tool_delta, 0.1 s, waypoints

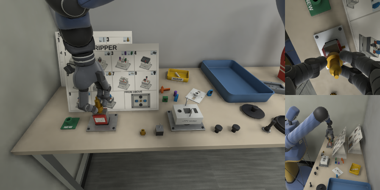R -171 352 364, -1 100 0, 36 1 93, 19, tips 0 -21 175, 15 21 177, -15 20 177. Camera 461, 0 64 77, 100 0 0

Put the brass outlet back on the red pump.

R500500504500500481485t500522490i500482493m500483494
